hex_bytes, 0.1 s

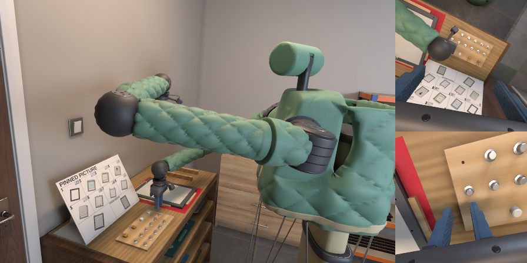R -163 724 1191, 0 100 0, -34 0 -94, 28. L -156 283 1114, 0 100 0, -15 0 -99, 110. Base. Camera 794, 2 25 97, 100 -6 0

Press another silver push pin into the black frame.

83D833804800800800BE2800800800800800800000800800800
